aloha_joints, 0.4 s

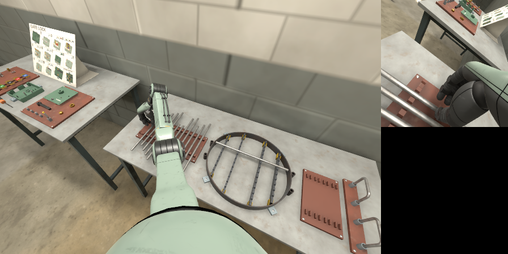R joints -9 51 48 22 -81 -50, 781 198 60, -7 -13 -99, 50 86 -15, 15, tips 20 39 149, 31 73 150, 8 73 150, -13 48 80. Torso joints 616. Head -3 49. Camera 108 -4 774, 66 -4 -75, -6 -100 0
[-0.165, 0.894, 0.842, 0.381, -1.414, -0.878, 0.13, 0.020, 0.039, 0.149, 0.031, 0.073, 0.150, 0.008, 0.073, 0.150, -0.013, 0.048, 0.080, 0.616, -0.056, 0.849]

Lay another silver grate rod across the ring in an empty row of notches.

[-0.161, 0.884, 0.804, 0.386, -1.370, -0.899, 0.13, 0.019, 0.039, 0.149, 0.031, 0.072, 0.150, 0.008, 0.073, 0.149, -0.013, 0.048, 0.080, 0.616, -0.056, 0.849]
